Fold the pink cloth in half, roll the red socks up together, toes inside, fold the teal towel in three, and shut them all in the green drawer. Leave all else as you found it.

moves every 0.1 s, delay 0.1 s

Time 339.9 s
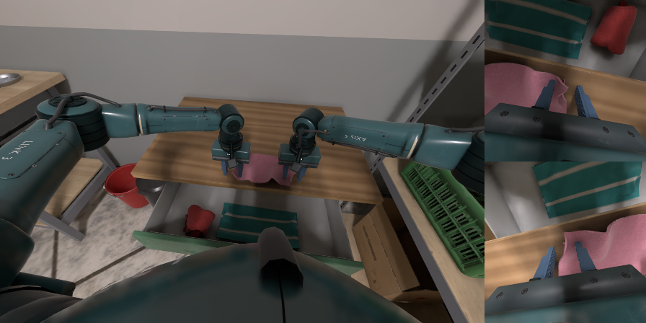C547 R536620345500600500401500515040e591548296 L489621351500600500401500515040e422549320

hold
R500500500
R501500500 L499500500
R503499499 L497500500
R504499499 L495499501
R505498499 L494499501
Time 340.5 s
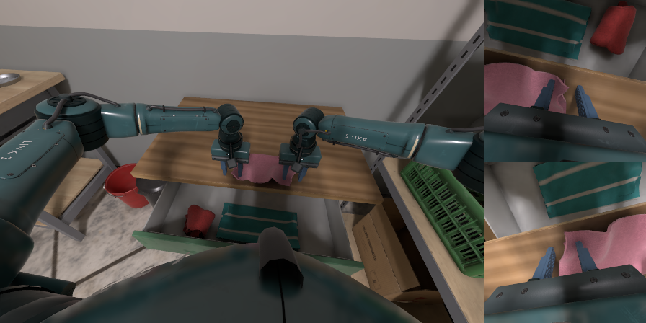C547 R537620345500600500401500515041e592548296 L488621351500600500401500515040e421548320

R506497499 L494498501
R508495499 L493496501
R510492499 L490492502
R512487500 L489486504
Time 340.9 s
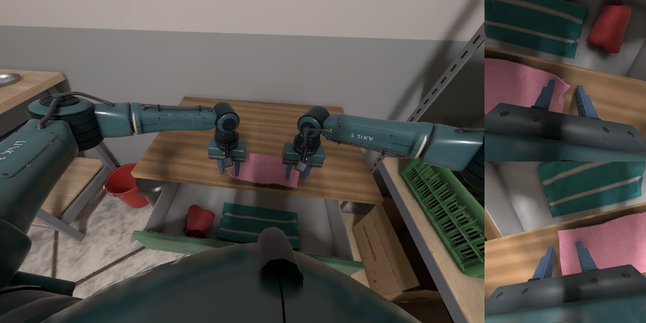C547 R540618344500600500401500515041e595547294 L485619351500600500401500515040e418547319

R511480502 L490479506
R512476508 L491476511
R512476515 L493476519500500501500
R512482519 L495481523
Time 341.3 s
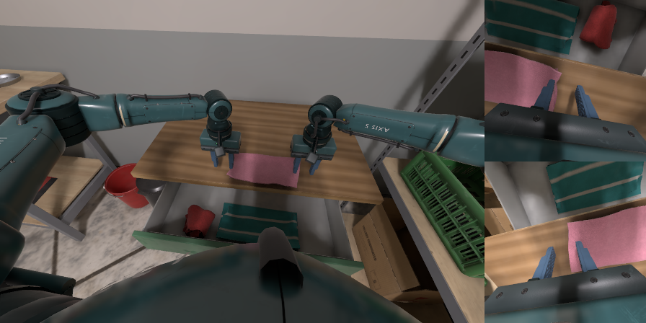C547 R545609347500600500401500515041e597542293 L481610355500600500401500515040e416543319

R509489518 L497487522
R505495512 L498494515
R502498505501500499500 L499498507
R501500501
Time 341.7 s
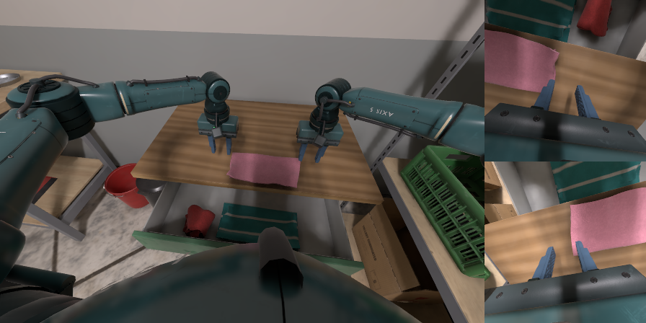C547 R548605353500600500401500515041e595541295 L480605363500600500401500515040e418542320

hold
hold
R499502502499506500500 L502502502499507500500e505497502
R497503505499515500500 L505503504499516500500
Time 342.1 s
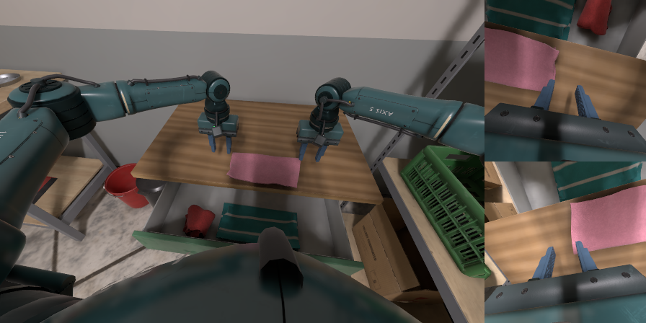C547 R549605353501600500401501516041e595541295 L480605363500600500401500516040e419541320

R495505509498527501500 L509505508498527499500
R494506512498537501500 L511507510497536498500
R493509514497543500500 L513509511496542497500
R493509515496545499500 L514508511497545497500
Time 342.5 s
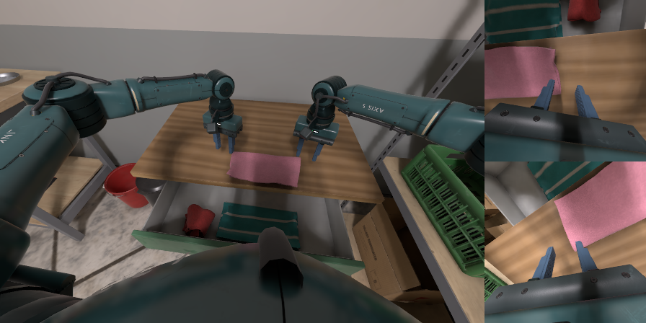C547 R546607357499600497418501557041e588543298 L484607367500600496418503557040e426543322

R493509515496546499500 L514509511497547496500e525505502
R493508515497546498500 L514509512497547495500e530505503
R493508515497544498500 L513509512497544495500e531506501
R493508514497541498500 L512508511498541495500
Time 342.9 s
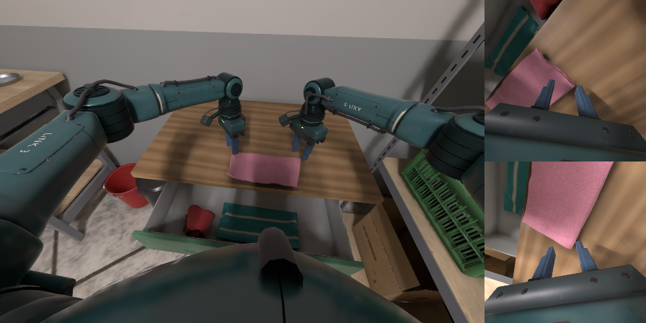C547 R543611363497600491473508596041e577546303 L490612372501599490473510596040e439547323

R495505510497531498500 L509505508499531496500
R497503506498520498500 L506504505499521497500
R499501503500510499500 L503502503500511499500
hold
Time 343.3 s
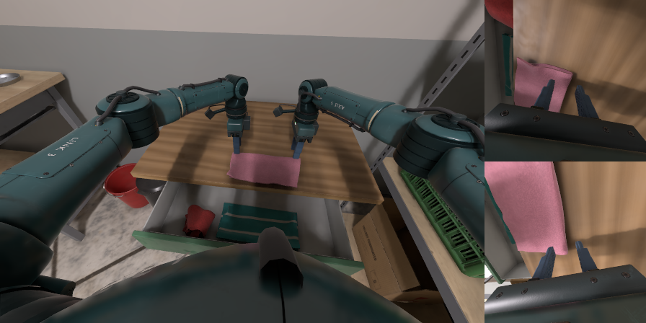C547 R541614367495599488513512598041e571548304 L493614375502599487514513598040e447548322

R500500501500500500500
hold
hold
R500504498 L500503499
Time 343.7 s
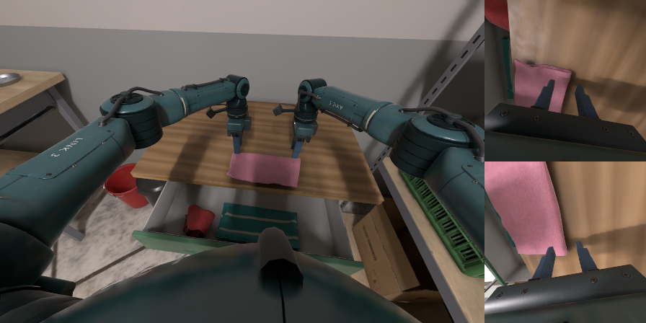C547 R541614367495599488514512598041e570548304 L493614375501599487515512598040e447548322

R500507497 L501507499499500499500
R500511497 L501512499
R499513498 L501514499
R500513499 L500513499
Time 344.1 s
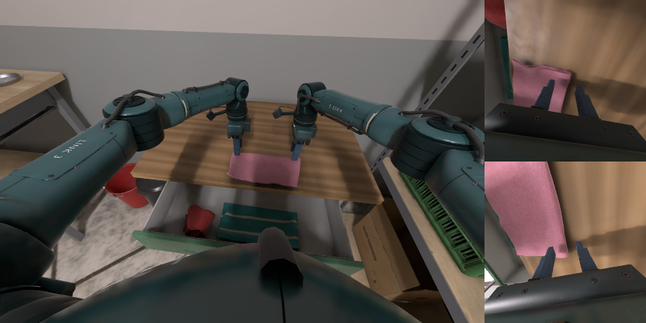C547 R541617366495599488514512598041e571550304 L493617374502599487515513598040e448551322

R500511500 L500511500
R500508500 L500508500
R500505500 L500505500
L500503500
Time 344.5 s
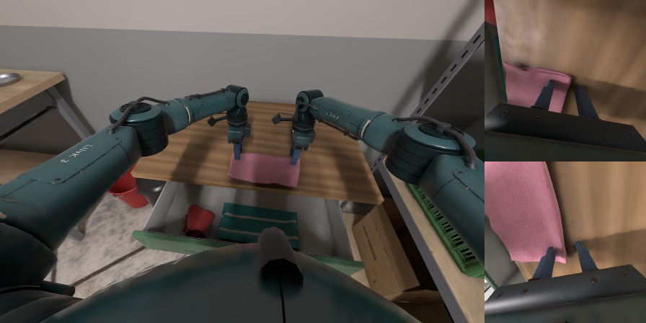C547 R541621366495599488514512598041e570552304 L493621374502599487515513598040e449553321

hold
R500501500499500500500
hold
hold
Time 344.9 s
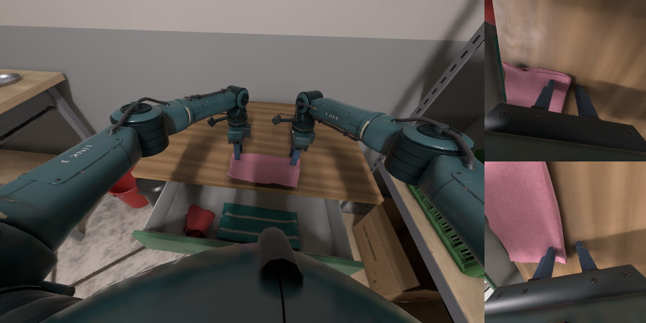C547 R541622366495599488514513598040e569552304 L494621374502599487515513598040e449553322

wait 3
R500502500
R500503500
R500503500
hold
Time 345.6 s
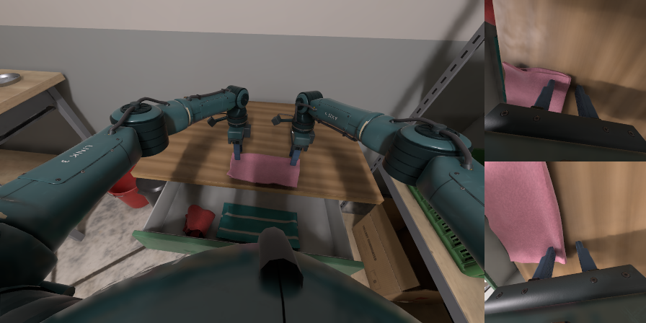C547 R541622366495599488514513598040e569552304 L494621374502599487515513598040e449553322

hold
R499503498499500500460 L499502498499500500460
R499503495498500500500 L499503495498500501500
R499503493498500501500 L499503493497500501500
R499504493498500501500 L499503492497500500500
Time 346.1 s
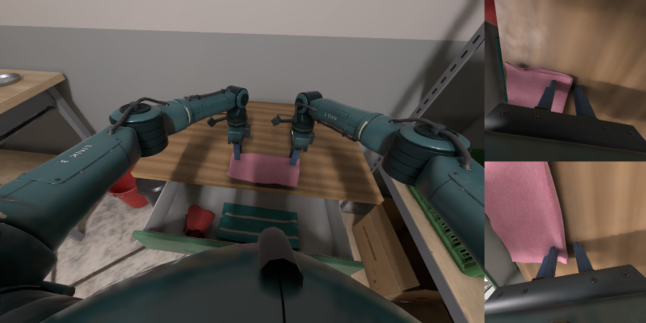C547 R541622365495599486514515598023e570552304 L493621373501599485515515598025e449553322

R499504494498500500500 L499503494497500500500
R499504495 L499503496
L500503496
R500504498
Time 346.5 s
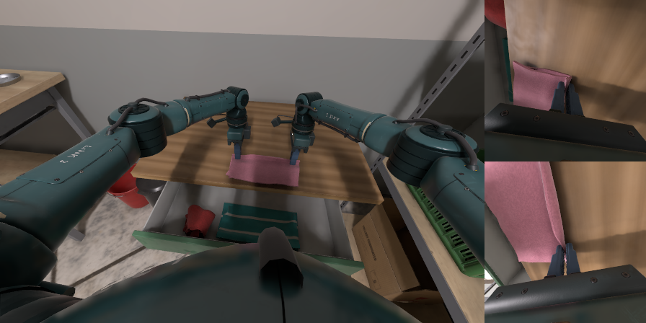C547 R540622363494599484514517598006e571552304 L493621371501598482515517597006e447553322

hold
hold
R501501498500500499500 L499500498501500501500
R501497497502500498500 L499496497503500501500
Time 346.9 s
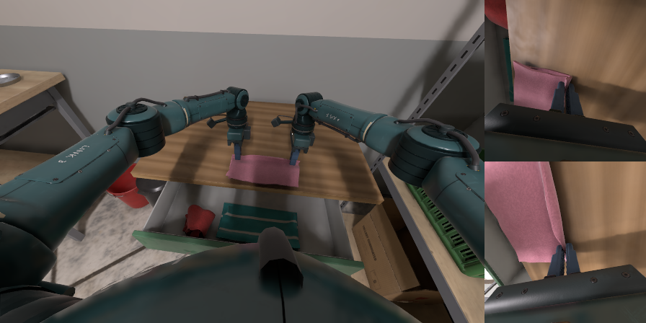C547 R540622363494599484514517598006e572552303 L493621370501598482515517597006e446553322

R500490495504500497500 L499489495506500501500
R500483494505500497500 L498482492507500502500
R499477492505500498500 L498477490507500501500
R499475492505499499500 L498475491506500500500
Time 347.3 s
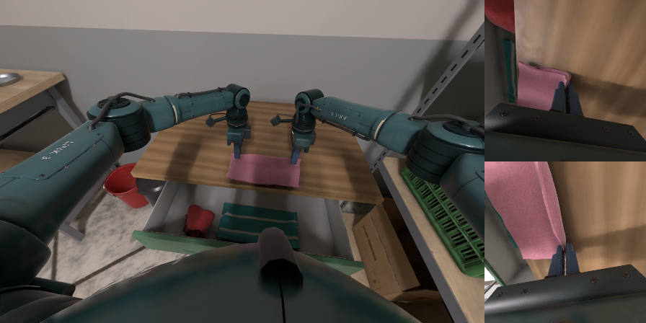C547 R540616360498600491515510598005e580547301 L493615368499600491515509599005e436548323

R499479493504500499500 L499480493504500500500
R499486495502500499500 L500486495
R499494497 L500494497
L500498499500500500500
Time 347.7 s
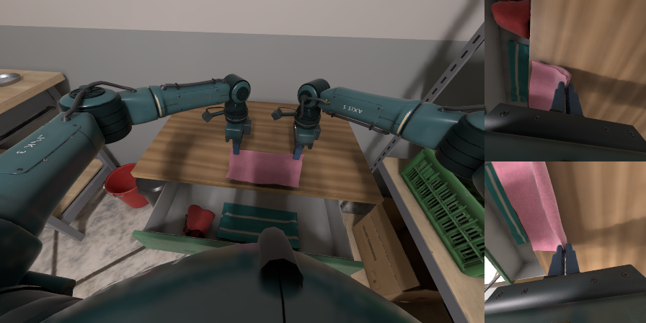C547 R540608358500600496514504599005e584543300 L492608365499600496514504599005e432545323

R500500500
hold
R500499500 L499499500
R500494497501500500500 L499494497501500500500
R499487492502500500500 L499487493502500500500
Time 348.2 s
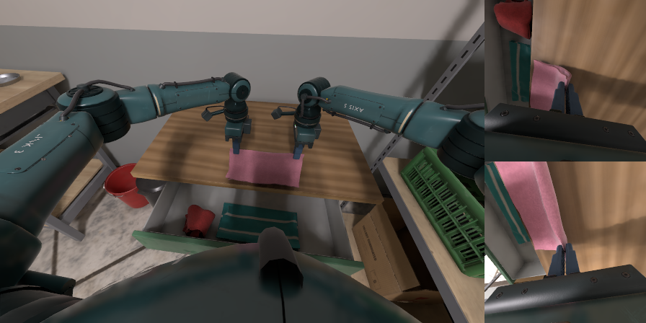C547 R540607357500600496514504599005e585542300 L492607364499600496514504599005e431545322

R498477485502500500500 L498477485502500499500e485486499
R496470479502500500500 L497469478503500499500e480480498
R495468472503500500500 L495467472503500500500
R494471466503500500500 L495471466503500500500
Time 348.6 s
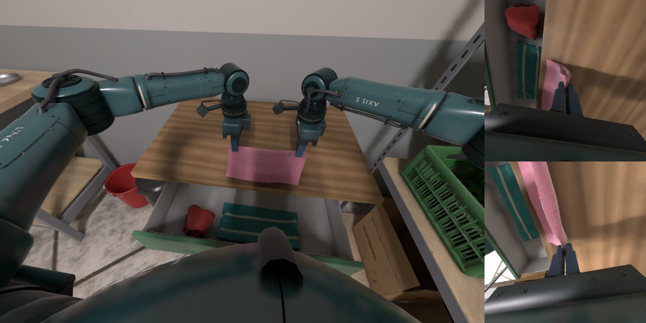C547 R539596350500600500514500599005e593536296 L491596357500600501514499599005e423537321

R493479461503500500500 L494479461503500499500
R493490459502500500500 L494489459503500499500
R494502461503500499500 L494502462503500500500
R495515467504500499500 L495514467504500500500
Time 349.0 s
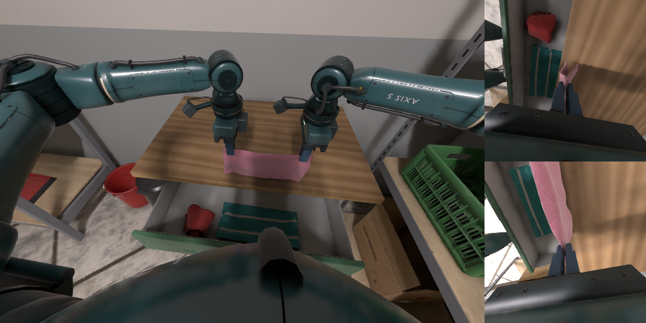C547 R536588334500600506514494599005e601533291 L489588341501600506514494599005e414535319

R496527477504500499500 L497527477505500499500
R498535487505500499500e501508499 L499534487506500499500e495512498
R500538495507500499500 L500537495507500499500
R500536500508500499500e502519498 L500535500507500499500e499509500
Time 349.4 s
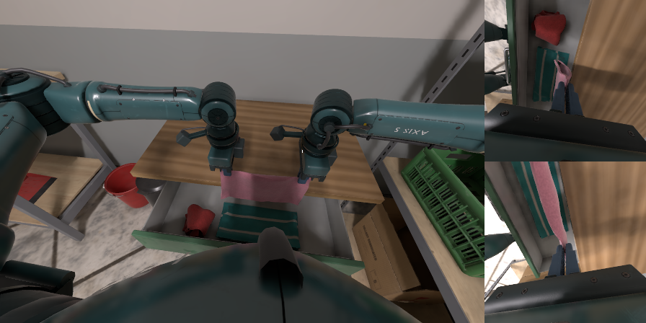C547 R535601325502599513514486598005e603537289 L487601332502599514514486598005e411540318

R501534502507500499500 L500534502507500499500e501517499
R501529503507500499500 L501529503507500499500
R501521502506500499500 L501521502505500499500
R500514501 L501513501504500499500
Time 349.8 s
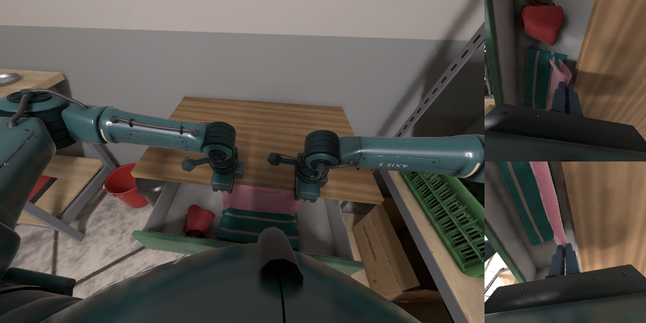C547 R535615326503597524515476596005e603545289 L488615333503597524514476596005e412547317

R500507501502500500500 L500507501
hold
hold
hold
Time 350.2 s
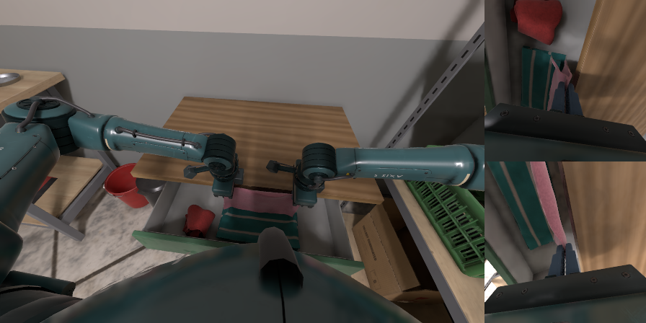C547 R535617326504597526515474595005e602546289 L488617333504596526514474595005e412548317

R500500500
hold
hold
hold
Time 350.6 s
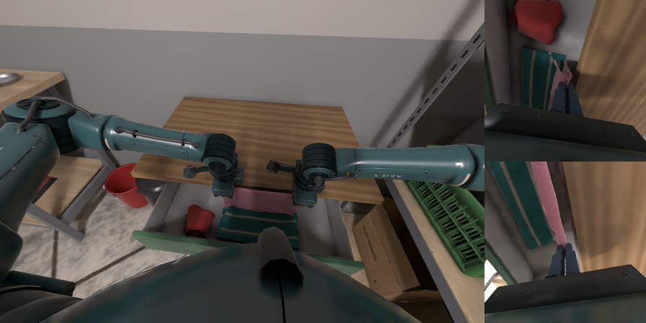C547 R535617326504597526515474595005e602546289 L488617333504597526514474596005e412548317

hold
hold
hold
hold
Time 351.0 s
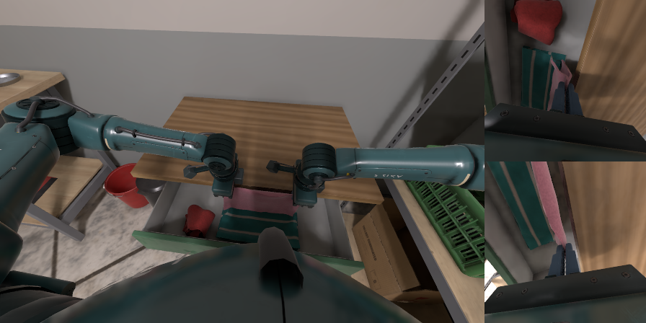C547 R535617326504597526515474595005e602546289 L488617333504597526514474596005e412548317

hold
hold
hold
hold
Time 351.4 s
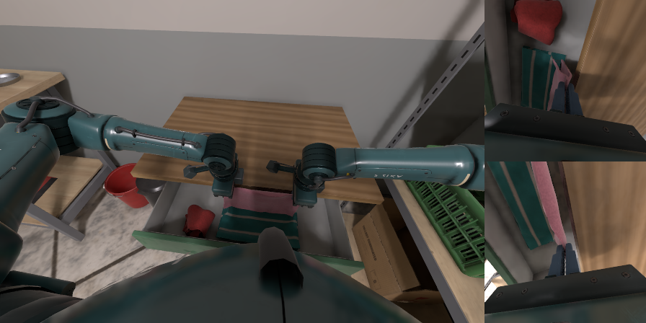C547 R535617326504597526515474595005e602546289 L488617333504597526514474596005e412548317

hold
hold
hold
hold
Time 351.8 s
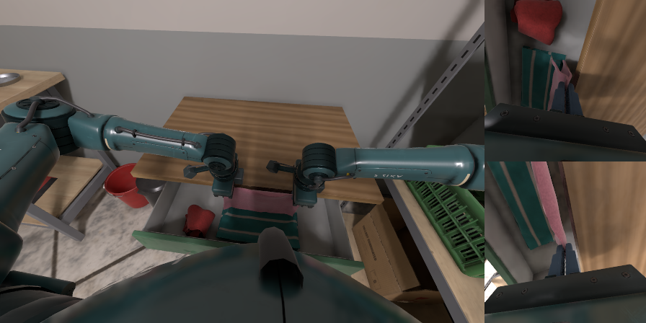C547 R535617326504597526515474595005e602546289 L488617333504597526514474596005e412548317

hold
R499499495499500500500 L499499495499500500500
R498499488497500500500 L498499488497500500500
R497498479494500501500 L497498479494500501500
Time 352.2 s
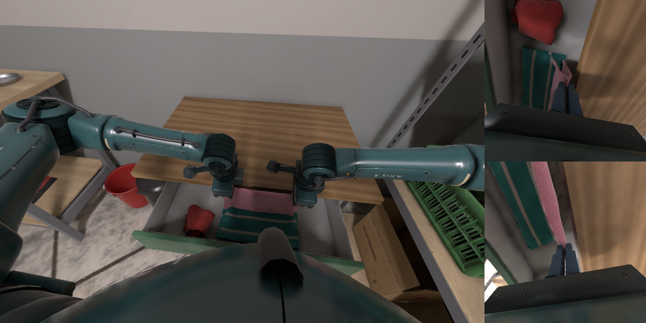C547 R535617325504597525515475596005e603546289 L487617332504597525514475596005e411548317

R496497472492500501500 L496497472492500502500
R495497469492500501500 L495497469492500502500
R495499468491500501500 L495499468492500501500
R496501469491500501500 L495501469491500501500e498500499
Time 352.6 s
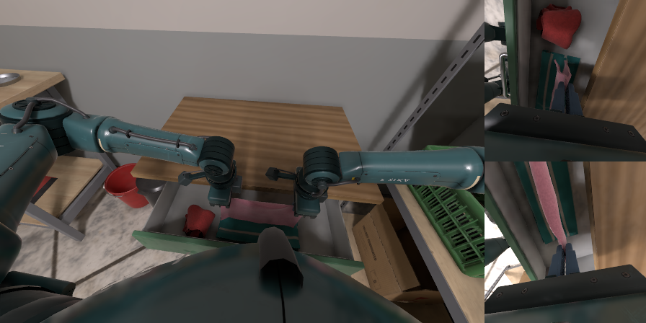C547 R533616313502599514514485598005e604547288 L486616320502599514514486598005e410549316

R496502471492500501500 L496502471492500501500
R496503474493500501500 L496503475493500501500
R496504478494500501500 L496504478494500501500
R497507483496500501500 L498507484496500501500
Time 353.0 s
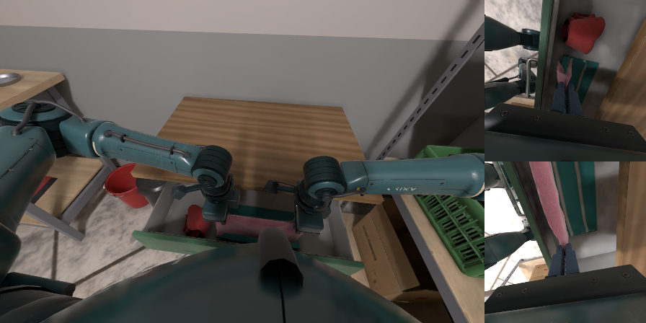C547 R531617301501600503514496599005e604549287 L484617308501600503514497599005e409550316

R499510490498500500500 L499510490
R500512498500500500500 L500511498500500500500
R501512505503500500500 L501512505503500499500
R502512512506500499500e497502502 L502512513506500499500
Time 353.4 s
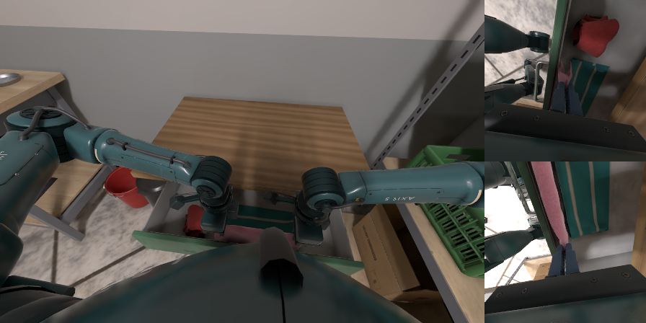C547 R531622298500600502514498599005e604552287 L483621305500600502514498599005e410553316

R503512518509500498500 L503512518509500499500
R504512522511499498500 L503512521511500498500
R504514522511499499500 L503513522511500498500
R504514523511500499500 L503513523511500498500
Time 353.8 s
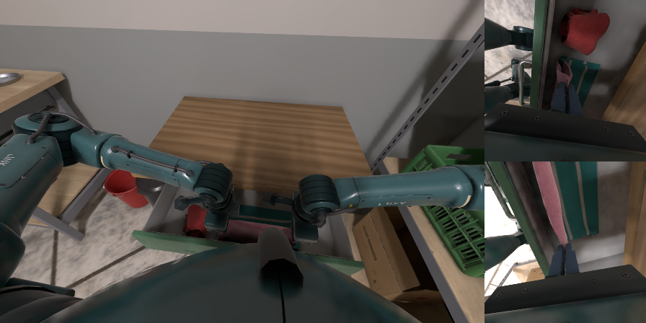C547 R532627306502599515514485598005e603553287 L484627313502599515514484598005e411555315

R503513521510500498500 L503513521510500499500
R502510516508500499500 L503511516508500499500
R502507510505500499500 L502507510505500499500
R502504505 L501503505
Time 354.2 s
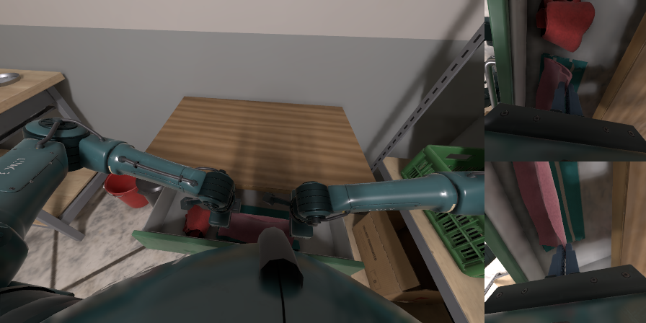C547 R533632314504596527514473595004e602556287 L486632321504596528514472595005e412557315

R500501502501500500500 Le501497501
L500500500
hold
R500500500501500500500
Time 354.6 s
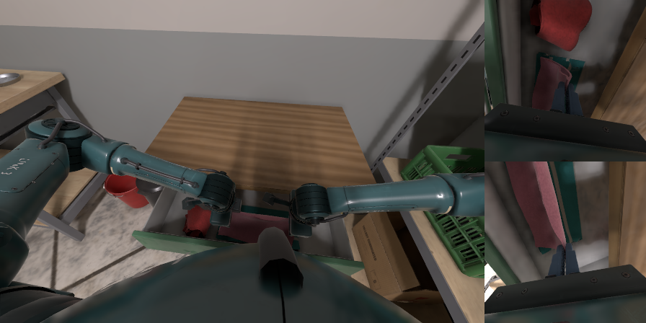C547 R533633315504596528514471595004e601556287 L486633322504596529514471595005e412557315

R500502501502500500500 L500502502502500500500
R501505503503500499500 L500504504503500499500
R501509507505500499500 L501508507505500499500
R502512510507500499500 L501512510507500499500
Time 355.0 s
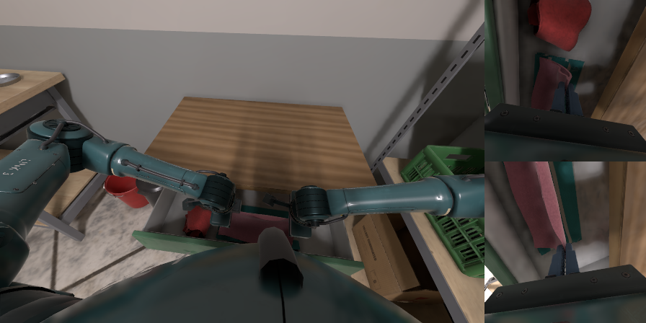C547 R534634316505595531514468594004e601558287 L486634323505595531514468594005e412558315

R502514512509500499500 L502515512509500499500
R502515512509499499500 L502515512509500498500
R502514512508499499500 L502514511508500498500
R502513510507500499500 L501513510507500499500
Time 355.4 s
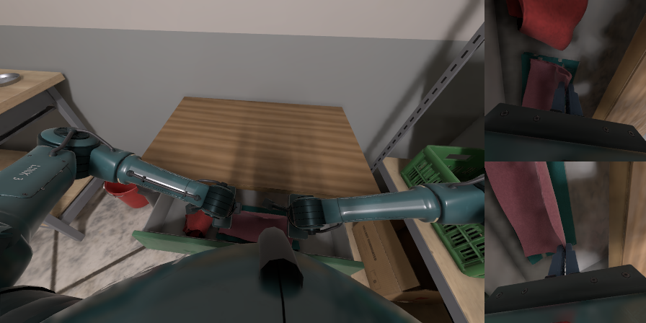C547 R534640321506590542513457589004e600562287 L487640328507590542513457589005e414563314

R502511508506500499500 L501511509506500500500
R501510507505500499500 L501510508505500499500
R501509507504500499500 L501510506504500499500
R501509506504500499500 L501509506504500500500
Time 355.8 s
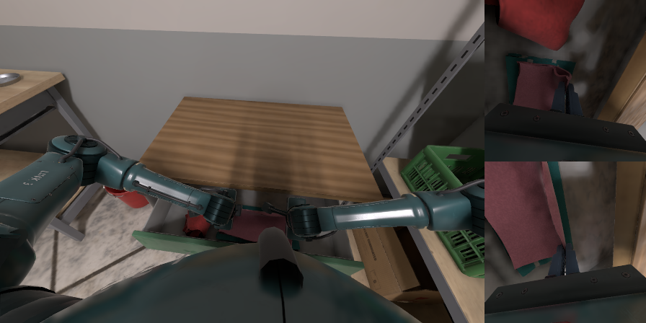C547 R535645324507587549513450586004e598566286 L487645332507587550512450586005e415567313

R501507505503500500500 L501507505503500500500
R501505504502500500500 L500505504502500499500
hold
R500501500501500500500
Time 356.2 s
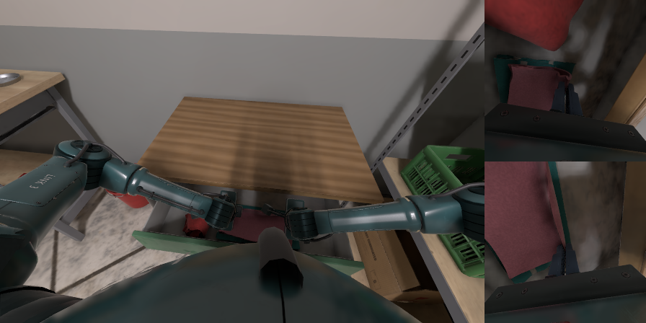C547 R535648326508585553513447584004e597567286 L487648333508585553512447584005e416568313

hold
hold
R500500500500500500522 L500500501501500500521
hold
